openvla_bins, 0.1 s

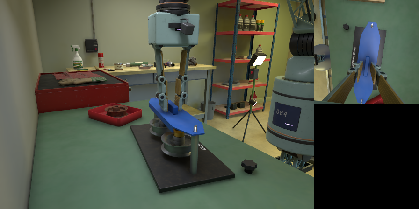R 42 -7 619, 0 96 28, -96 8 -27, 31. Camera 314, 0 -96 -28

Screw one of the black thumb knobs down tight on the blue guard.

128 124 127 128 128 128 45
